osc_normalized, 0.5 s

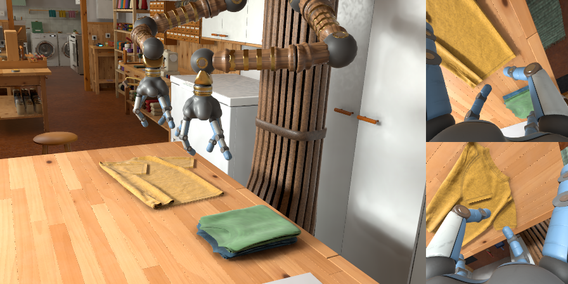R 635 31 1032, 1 0 -100, -100 -6 -1, 46, tips 0 -33 179, 146 0 158, 0 33 179, -146 0 158. L 627 389 1020, 0 0 -100, -100 -7 0, 46, tips 0 33 179, 146 0 158, 0 -32 179, -143 0 160. Base. Camera 1319 1535 1440, -52 -81 -28, -85 53 3

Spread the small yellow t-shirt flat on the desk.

[-0.404, 0.104, -0.177, 0.006, 0.003, -0.016, 0.53, 0.000, 0.000, 0.000, 0.000, 0.000, 0.000, 0.000, 0.000, 0.000, 0.000, 0.000, 0.000, -0.225, 0.043, -0.202, -0.002, -0.005, -0.015, 0.53, 0.000, 0.000, 0.000, 0.000, 0.000, 0.000, 0.000, 0.000, 0.000, 0.000, 0.000, 0.000, 0.000, 0.000, 0.000]
